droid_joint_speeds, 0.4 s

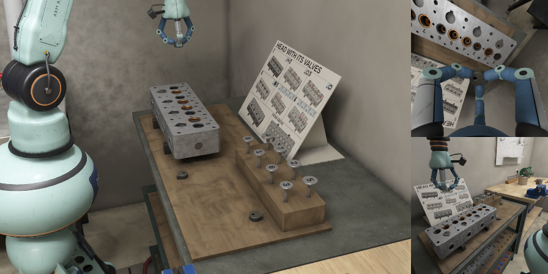R joints -32 15 94 -2 67 -54, 409 255 298, 0 1 -100, 5 100 1, 25, tips 0 -22 132, 14 9 129, -19 11 132. Torso joints 313. Base. Camera 147 -1128 681, 21 86 -45, 97 -26 -4

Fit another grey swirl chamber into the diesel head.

[0.01, -0.21, 0.29, 0.00, -0.08, -0.72, 0.93, 0.000, 0.000, 0.000, 0.000, 0.000, 0.000, 0.000, 0.000, 0.000, 0.000, 0.000, 0.000, 0.000]
